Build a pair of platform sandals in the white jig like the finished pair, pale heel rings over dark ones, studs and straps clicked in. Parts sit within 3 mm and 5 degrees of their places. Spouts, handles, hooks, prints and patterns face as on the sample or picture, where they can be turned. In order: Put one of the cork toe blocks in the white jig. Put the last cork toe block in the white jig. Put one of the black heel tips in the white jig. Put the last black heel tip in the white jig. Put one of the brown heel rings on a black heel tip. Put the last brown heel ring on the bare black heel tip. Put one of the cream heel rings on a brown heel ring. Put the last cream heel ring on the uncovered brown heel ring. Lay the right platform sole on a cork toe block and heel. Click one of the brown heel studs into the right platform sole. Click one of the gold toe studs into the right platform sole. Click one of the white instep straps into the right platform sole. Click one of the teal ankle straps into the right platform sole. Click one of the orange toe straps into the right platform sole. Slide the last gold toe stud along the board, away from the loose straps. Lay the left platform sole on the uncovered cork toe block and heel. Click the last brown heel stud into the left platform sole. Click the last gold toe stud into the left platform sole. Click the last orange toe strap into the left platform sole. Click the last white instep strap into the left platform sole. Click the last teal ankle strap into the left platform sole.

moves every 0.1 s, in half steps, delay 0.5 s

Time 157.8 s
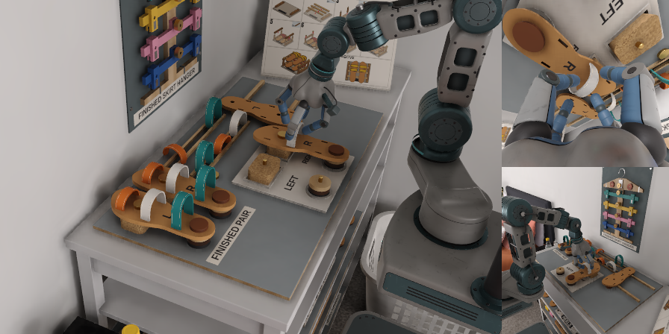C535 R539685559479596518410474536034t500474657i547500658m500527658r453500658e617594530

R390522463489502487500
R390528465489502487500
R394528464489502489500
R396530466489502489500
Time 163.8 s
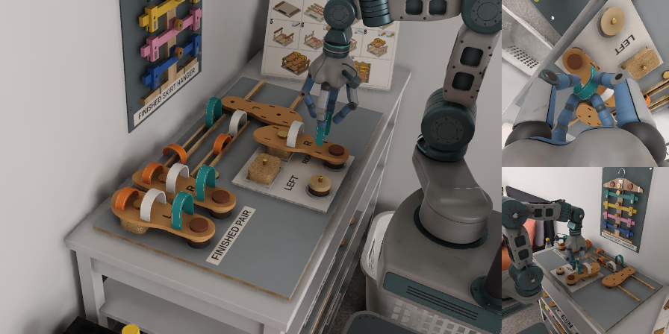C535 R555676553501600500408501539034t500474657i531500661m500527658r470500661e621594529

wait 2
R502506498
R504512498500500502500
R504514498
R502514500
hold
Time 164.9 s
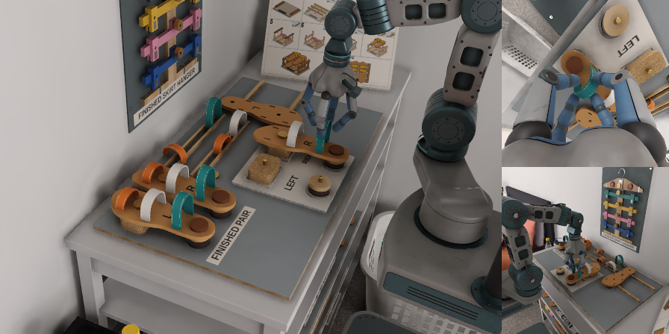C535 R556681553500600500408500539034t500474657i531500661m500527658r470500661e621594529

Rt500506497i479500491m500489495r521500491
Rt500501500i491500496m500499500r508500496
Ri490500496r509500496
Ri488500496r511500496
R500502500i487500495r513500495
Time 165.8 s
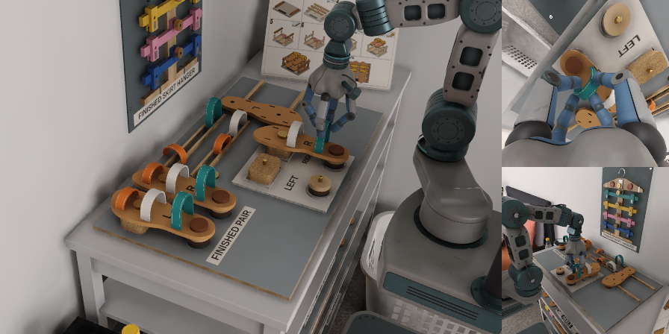C535 R556682553500600500408500539025t500478657i531500660m500522657r470500660e620594530

R500520500i480500492r520500492
R500524500i478500491r521500492
R500524500i477500491r522500492
R500524500500500498500i476500490r524500491
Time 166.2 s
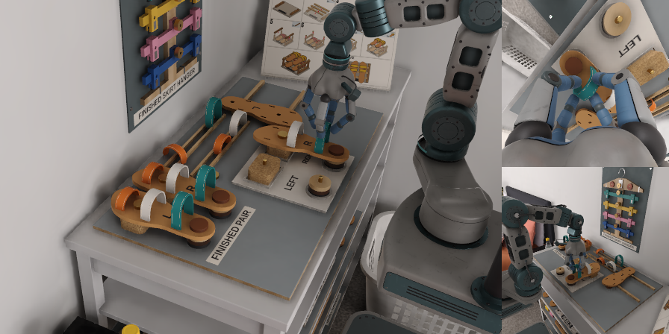C535 R555683553499600500408499539026t500477657i530500660m500522657r470500659e620594530

Ri474500490r525500491
Ri473500489r527500490
Ri472500489r528500489
Ri471500488r530500488
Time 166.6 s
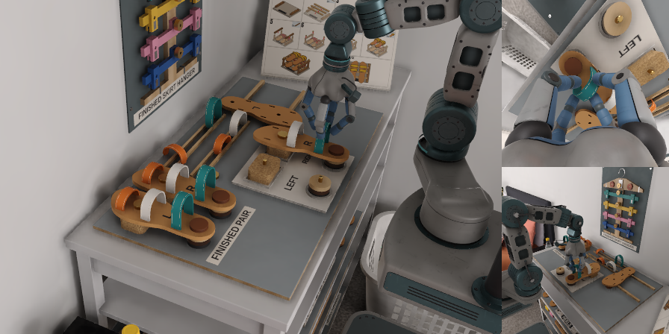C535 R555684553499600500408499539026t500477657i530500659m500522657r470500659e620594530

Ri469500488r531500488
Ri468500487r532500487
R500522500i467500486r533500486
R500516502i466500485r535500485
R500510502i465500484r536500484
R500504500i463500483r537500483
R500500500i462500482r538500482
R500500500i461500480r539500481
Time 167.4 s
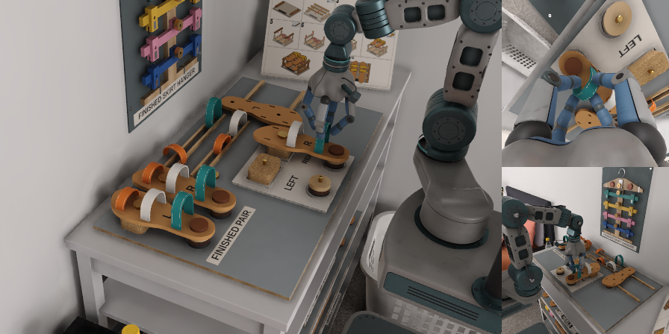C535 R555683553499600501408499539026t500477657i529500659m500522657r470500659e620594530

Ri460500479r540500479
Ri459500478r541500478
Ri458500476r541500477
Ri457500475r542500476
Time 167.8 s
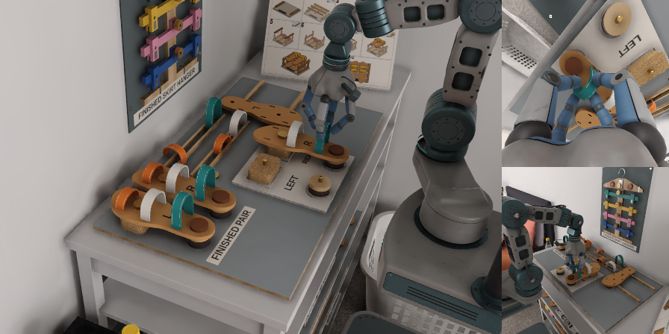C535 R555683553500600500408500539026t500477657i530500661m500522657r471500660e620594530

Ri456500474r543500475
Ri456500473r543500474
Rr544500473
Ri455500472r544500472
Rr544500471
hold
R500500500
hold
Rr544500472
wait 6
Rt500496500i505500499m500504500r495500499
Ri507500499r494500498
Rr494500499
R500498500i509500500r492500499
Ri509500499r491500500
R500500500r491500499
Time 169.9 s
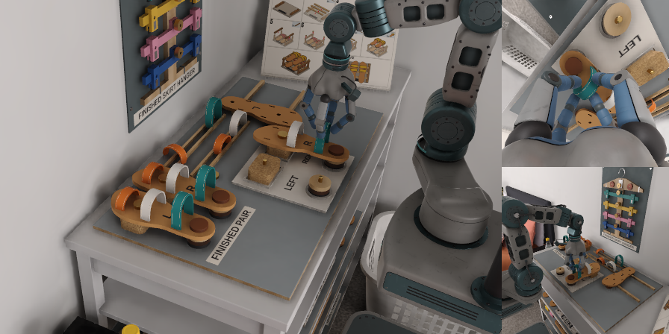C535 R556683553500600500408500539026t500477657i530500661m500522657r471500660e620594530

Ri507500498r491500499
Rr494500499
hold
hold
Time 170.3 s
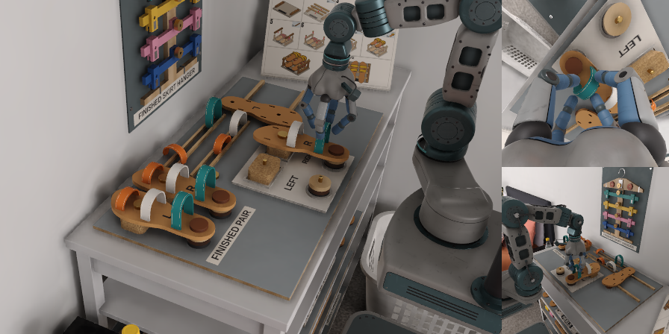C535 R556683553500600500408500539033t500474657i537500660m500526657r464500659e620594530

hold
R500482500
R496462500
R478446503
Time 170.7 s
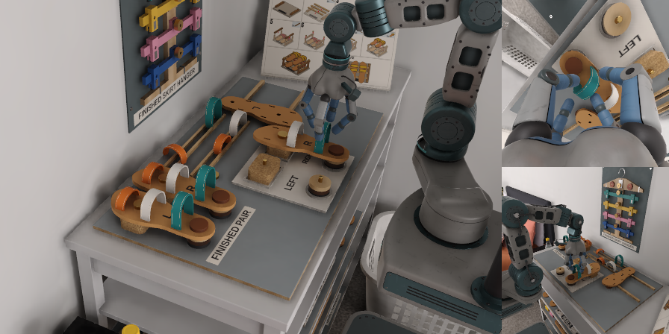C535 R556683553500600500408500539033t500473657i546500658m500526657r454500658e620594530

R452444507500500498500
R421472513502500494500e421504523
R399506516502500492500
R389530517502500492500
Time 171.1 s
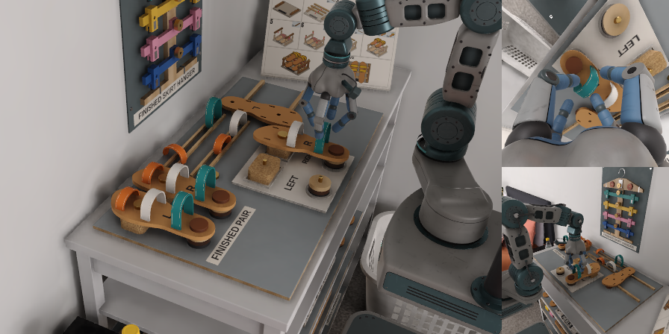C535 R556680553500600500408500539034t500473657i547500658m500526657r453500658e620594529

R387540517502502492500
R389544515501502490500
R391544517503500490500
R389544517504500492500
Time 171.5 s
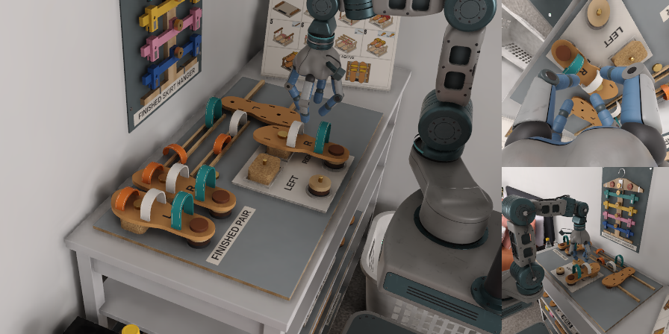C535 R543672555502600501408502539034t500473657i547500658m500526657r453500658e613594531

R391544517504500492500
R401548514502500494500
R417552511502500496500
R448548509502500498500
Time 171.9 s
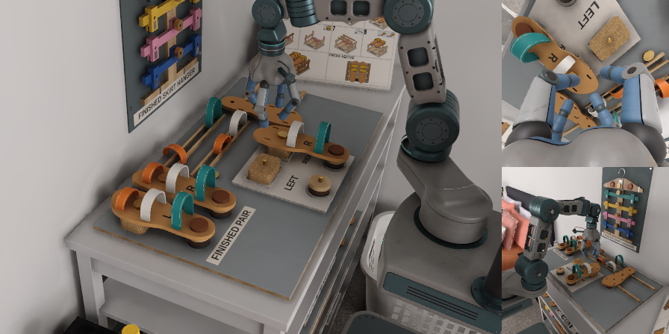C535 R520680558510600500409509540034t500473657i547500658m500526657r453500658e585599536

R472538506
R490522503
hold
hold
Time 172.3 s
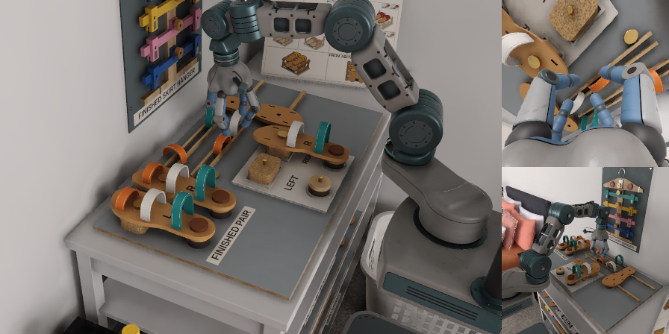C535 R499689562516599501410514540034t500473657i547500658m500526657r453500658e557611537

hold
hold
hold
hold
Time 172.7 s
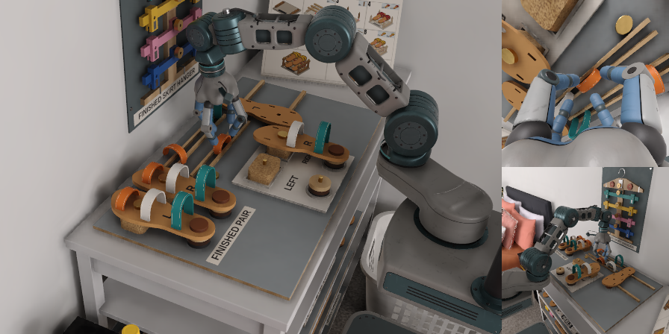C535 R493696562517599502410515540034t500473657i547500658m500526657r453500658e548617537

R500518502
R500534502502500498500
R502536502
R500528500500500500500e502514508
R502514500
R500504500
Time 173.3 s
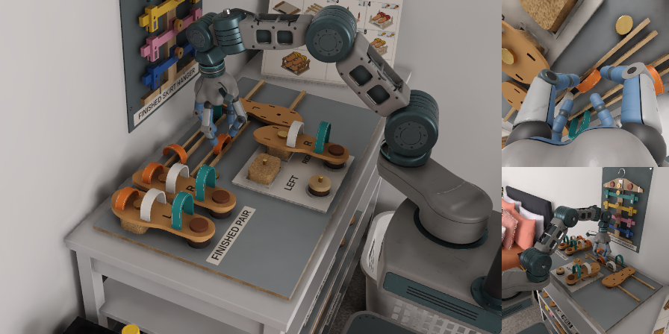C535 R493696563516599502409514540034t500473657i547500658m500526657r453500658e548617537

hold
hold
Ri490500500r510500500
Ri494500502r506500502
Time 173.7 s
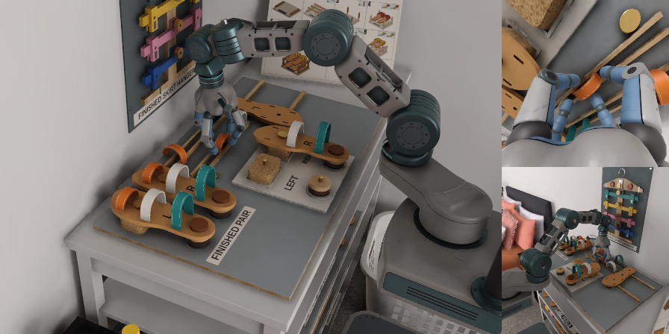C535 R494703563517598502410515540034t500473657i547500658m500526657r453500658e547620538

Ri493500502r507500502
Ri492500501r508500501
Ri490500499r510500499
Ri489500499r511500499
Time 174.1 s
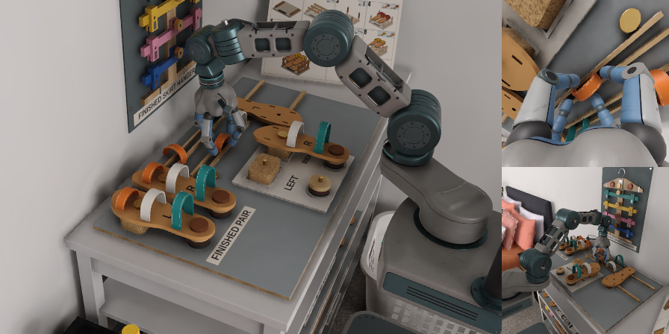C535 R493703563517598502410515540034t500473657i547500658m500526657r453500658e547620538

Ri489500498r511500498
Ri489500498r511500498
hold
hold
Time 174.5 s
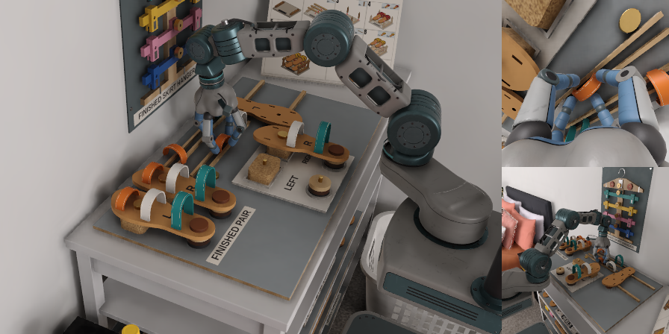C535 R493703563517598502410515540034t500473657i537500659m500526657r463500659e548620538

R500490500
R502478500
R512462501
R528450504
R555442507
R579442507
R595450508
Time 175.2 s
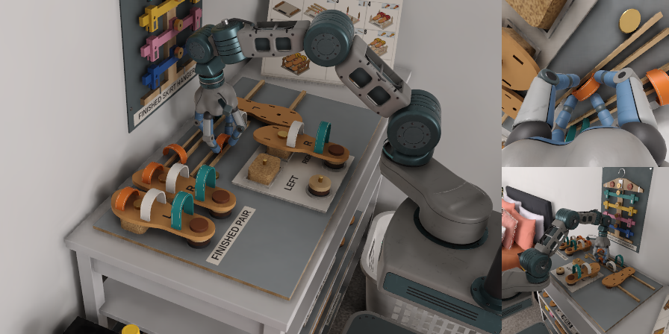C535 R493702563517598502410515540034t500473657i535500660m500526657r465500660e548620538

R599462510
R587486509
R566510506
R538524502
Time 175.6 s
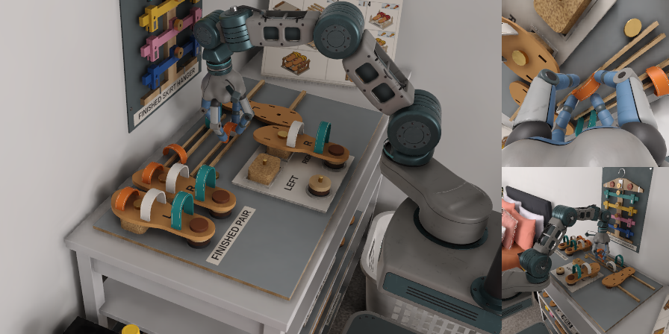C535 R499692563517599502410515540034t500473657i535500660m500526657r465500660e554614537

R516524501
R504514500
hold
hold
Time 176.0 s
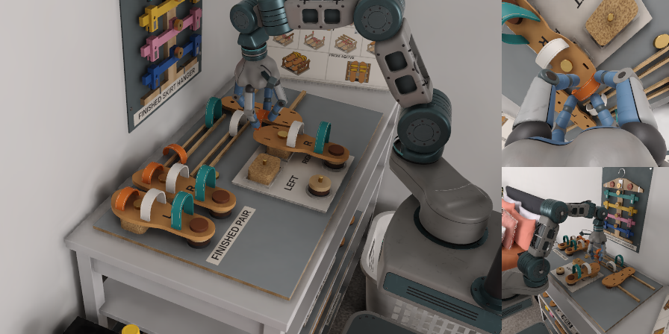C535 R519684565516599503409514540034t500473657i535500660m500526657r465500660e573604538

hold
hold
hold
hold
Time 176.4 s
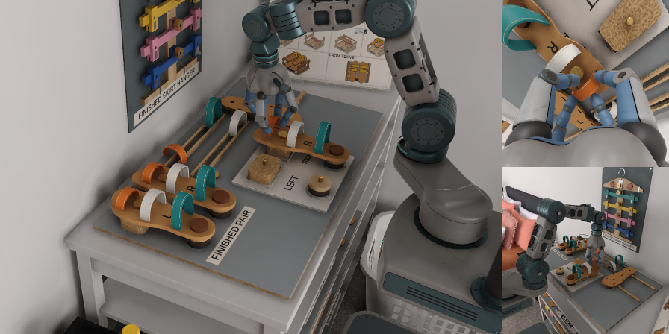C535 R524689566517598502410515540034t500473657i535500660m500526657r465500660e577603538

R500508498500500502500
R500514498
R500514500500500502500
R500514500
R500510500
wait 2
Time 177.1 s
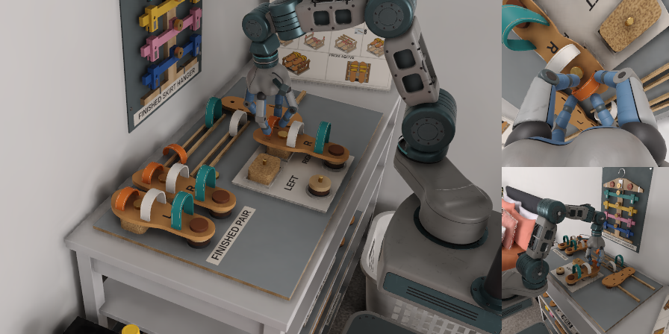C535 R524689565517599502410514540034t500473657i535500660m500526657r465500660e577603538

hold
Rt500502500i488500496m500497499r512500496
Rt500509496i476500490m500485494r524500490
Rt500517491i463500482m500473486r537500482
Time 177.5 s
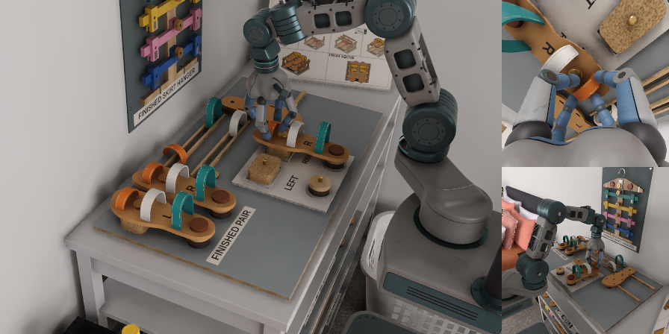C535 R524692565516599502409514540034t500473657i535500660m500526657r465500660e577603539

Rt500520489i456500475m500470481r544500475
Rt500513493i459500478m500481488r541500478
hold
Ri459500477r541500478
R500506500
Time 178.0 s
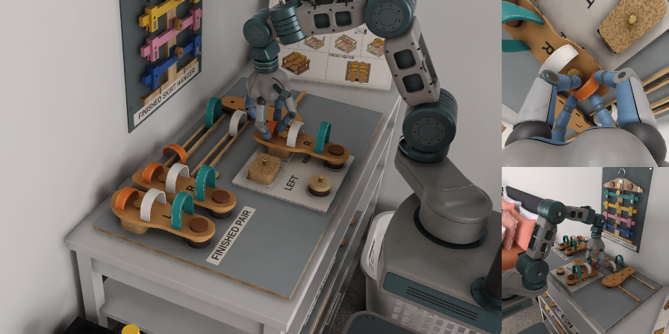C535 R524692565516599502409514540019t500479655i534500660m500518654r466500660e577603539

R500512500
R502514500
R502518500
R502524500e500510506
R502528500t500513493i458500477m500480486r542500477
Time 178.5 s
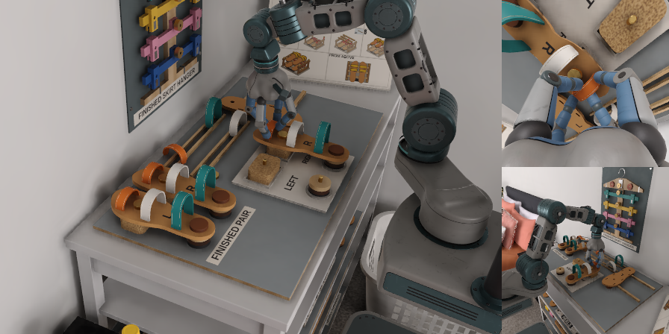C535 R524692565516599502409514540013t500482654i534500659m500514653r466500659e577603539

hold
Rt500514493i456500476m500478486r544500476
Rt500514492i455500475m500478485r545500475
R502526502
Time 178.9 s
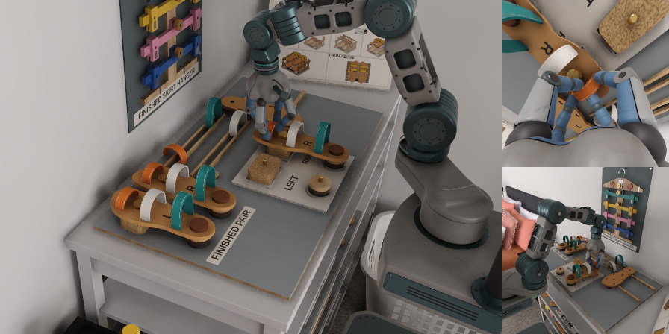C535 R524693565515599503409513540013t500482653i534500659m500514653r466500659e576603539

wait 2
Ri456500475
hold
R504524500
R502518500
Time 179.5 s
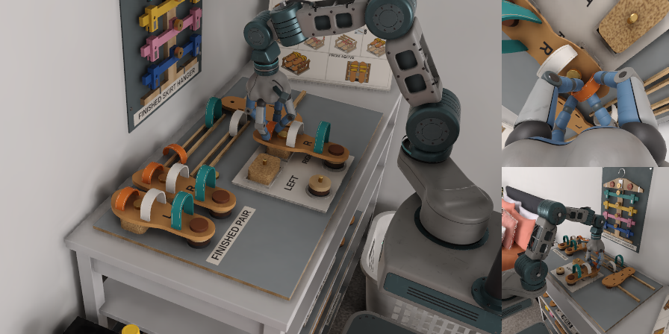C535 R524694565515599503409513540011t500483653i534500659m500514652r466500658e577604540

R502510500
R500502500
R500496500
hold
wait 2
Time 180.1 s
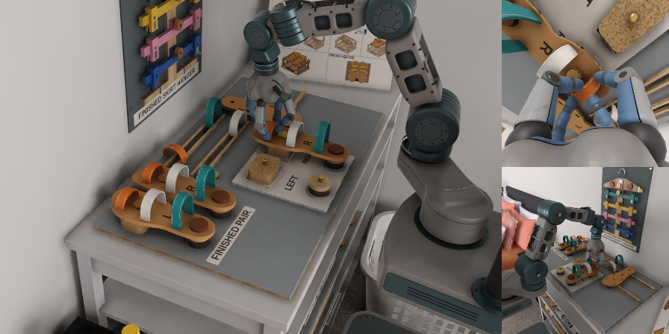C535 R524693565515599503409513540011t500483653i534500658m500514652r466500658e577604539

hold
hold
Ri456500476r544500476
hold
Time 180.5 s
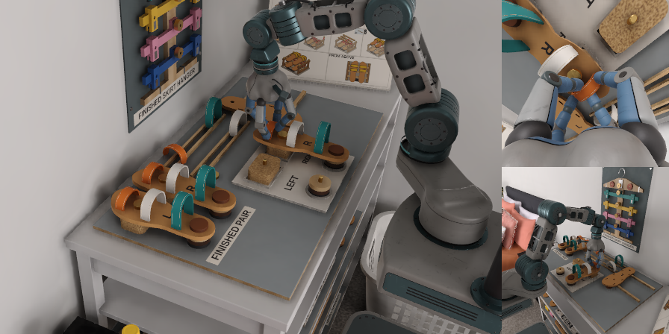C535 R524693565516599502409514540012t500483653i533500658m500514653r466500658e577604539

hold
R500498500
R500496500
hold
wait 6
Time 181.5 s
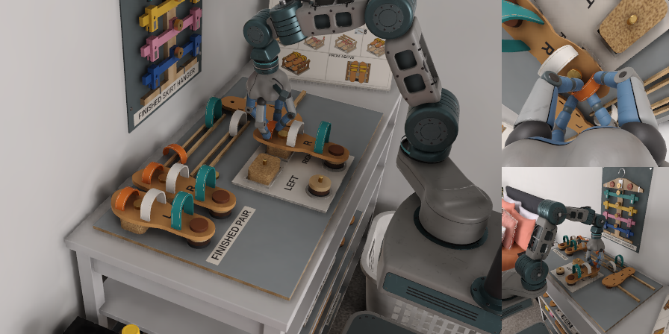C535 R524693565516599502409514540012t500483653i533500659m500514653r466500658e577604539

R500502500
hold
R500502500
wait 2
R500500500t500488505i478500491m500498496r522500491
Rt500478508i509500499m500506499r491500499
Rt500474508i508500499m500506499r492500499
Rt500493502i508500499m500506499r492500499
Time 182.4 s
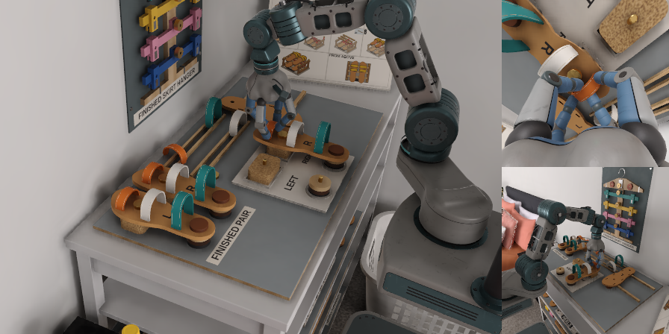C535 R524693565516599502409514540012t500483653i533500659m500514653r466500658e577604539

Rt500507498i511500500m500506499r489500500
Rt500518493i507500501m500507499r493500501
Rt500517493i503500501m500506501r496500501
Rt500505498i501500500m500503503
Rt500496502m500498502
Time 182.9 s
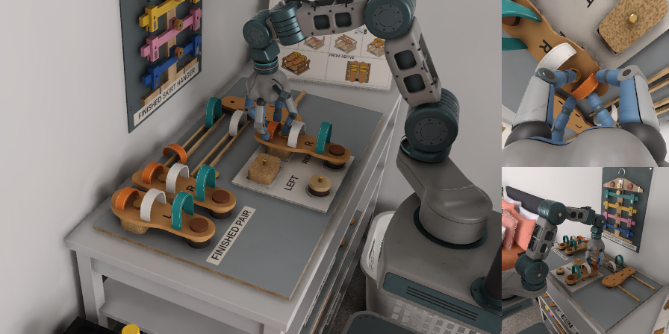C535 R524693566516599502409513540038t500462661i540500658m500519652r460500658e577604539

Rt500489505m500498502
Rt500495502m500499502r501500499
Rt500499500m500500502
R500498500t500502499m500500502r500500499
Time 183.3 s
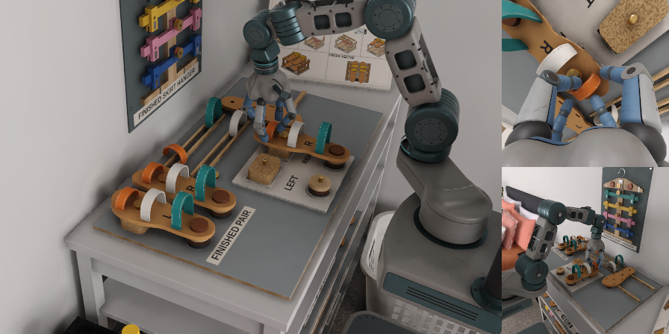C535 R524693565516599502409514540027t500480654i547500658m500526651r452500658e577604539

R500484500m500501503
R498466498t500501500
R483452485500494502500
R466452468500488502500
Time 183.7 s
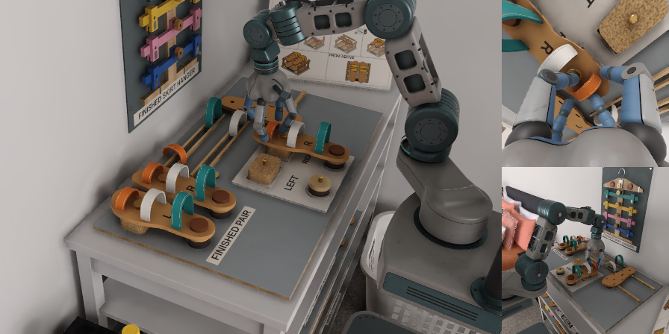C535 R524693565516599502409514540034t500472658i547500658m500525655r453500658e577604539

R451476453498480504500
R442504443496470506500
R443518445496466506500
R447522449496466508500
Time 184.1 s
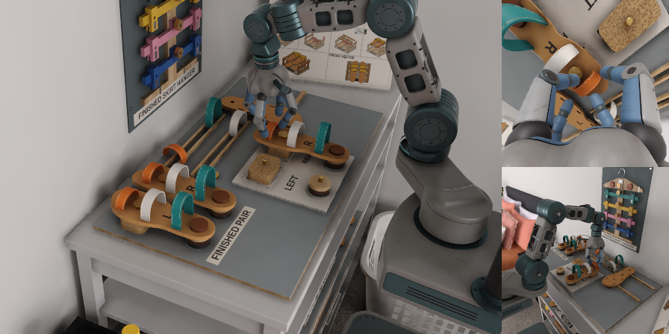C535 R524688565515599502409513540034t500473658i547500658m500526657r453500657e577603539

R449522453494466508500
R451520453494466508500
R449522451496466508500
R449524449496466508500
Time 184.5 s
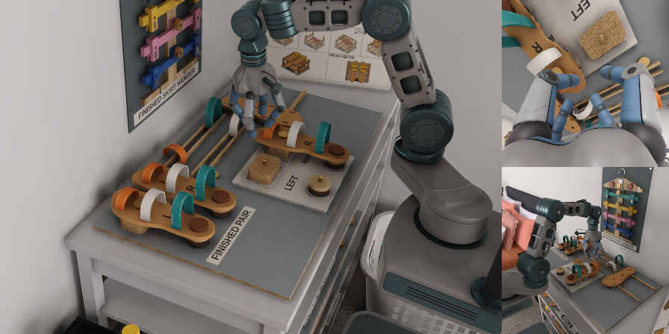C535 R513685555511599503403510523034t500474658i547500658m500527658r453500657e574603535

R449530451496468508500
R449538455496472506500e467528492
R464538468496482504500e472524496
R485534485e484514499
